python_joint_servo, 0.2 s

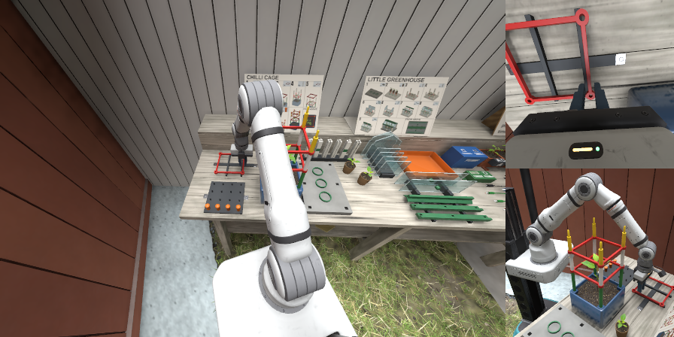R joints 2 44 95 0 41 19, 633 -23 56, -1 0 -100, -35 -94 1, 17. Torso joints 465. Base. Head -18 48. Camera -1 126 735, 64 -21 -74, -31 -95 0
arm.servo_j([0.038, 0.771, 1.662, -0.006, 0.716, 0.328])
arm.gripper.move(0.017)
torso.move(0.465)
base.move(0.000, 0.000, 0.000)
head.move(-0.313, 0.837)

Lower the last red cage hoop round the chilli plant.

arm.servo_j([0.036, 0.788, 1.663, -0.006, 0.698, 0.322])
head.move(-0.311, 0.837)
